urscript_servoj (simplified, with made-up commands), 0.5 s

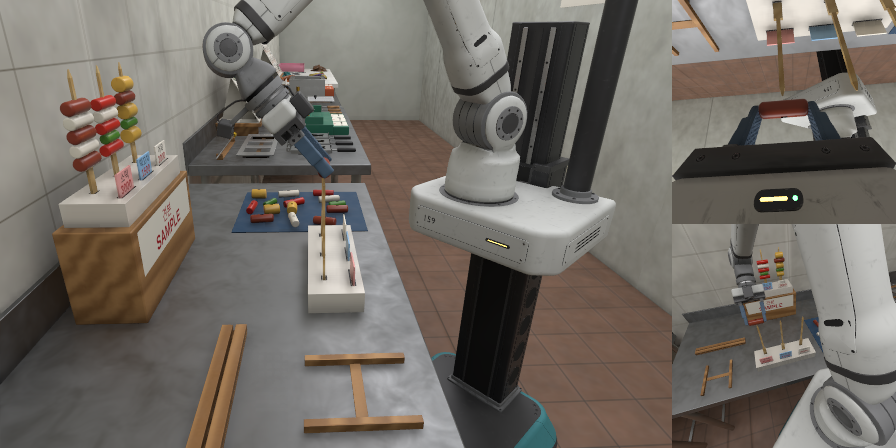R joints 19 27 104 13 87 15, 437 -81 255, -49 41 -77, -64 -77 0, 59. Torso joints 532. Base. Camera 908 454 451, -63 -67 -39, -73 68 1
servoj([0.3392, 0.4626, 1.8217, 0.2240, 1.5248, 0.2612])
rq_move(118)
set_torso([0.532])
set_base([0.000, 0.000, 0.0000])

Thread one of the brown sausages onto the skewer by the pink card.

servoj([0.3390, 0.5314, 1.8536, 0.2264, 1.4273, 0.2387])
rq_move(134)
set_base([0.000, 0.000, 0.0001])
